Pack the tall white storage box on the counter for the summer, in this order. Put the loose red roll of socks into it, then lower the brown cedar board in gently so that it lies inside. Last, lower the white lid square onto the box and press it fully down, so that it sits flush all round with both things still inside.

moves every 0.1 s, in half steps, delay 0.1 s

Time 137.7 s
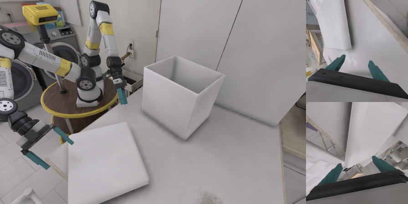C539 R419647332575558469560460569110e336572427 L471653424531571436512563576085e421544524

R499498503 L528494423492526477500
L528492423492526475500
L528492423493524473500
L527492421493524473500
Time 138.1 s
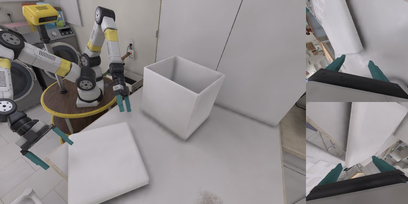C539 R419647332575558469560460569110e335572427 L477652406529562427538562568085e431551516

L527492421493524473500
L528492423493522473500
L526492424493520473500
L527492425492520471500
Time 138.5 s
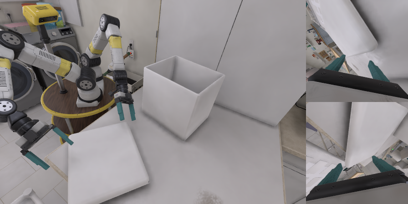C539 R419647332575558469560460569110e335572427 L482650388527552419561555557085e440560507

L525494431493518473500
L523494438494516476500
L518494451496512480500e514532468
L514494466496508485500e507522475
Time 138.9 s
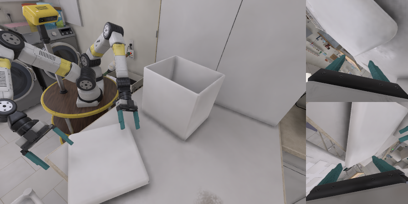C539 R420647332575558469560460569110e335572427 L487649373526544414577545546085e445568500

L504496483
L501496497
L499498503499500498500
hold
